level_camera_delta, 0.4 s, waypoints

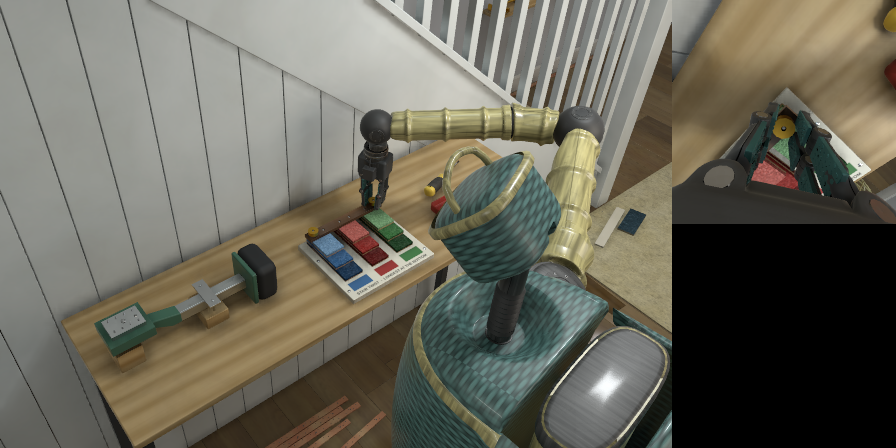R 109 1210 1425, 0 100 -1, 90 -1 -44, 25. Camera 1289, 0 68 74, 100 -1 0

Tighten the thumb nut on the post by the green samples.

R500500500500594500475
